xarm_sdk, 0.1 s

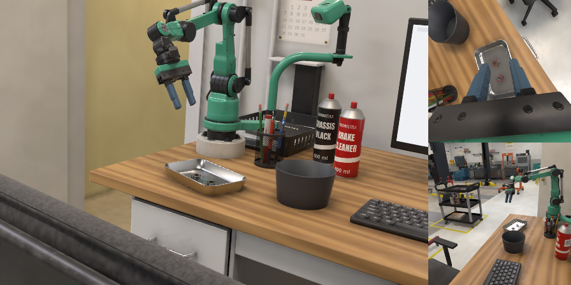R 311 -154 208, 41 34 -85, 36 -91 -20, 28. Camera 1629 -323 460, -95 18 -25, 17 98 6
arm.set_servo_cartesian([310.9, -154.5, 208.1, -166.9, -29.8, 14.8])
arm.set_gripper_position(309)

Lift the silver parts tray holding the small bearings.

arm.set_servo_cartesian([326.9, -156.1, 150.6, -164.1, -32.8, 15.8])
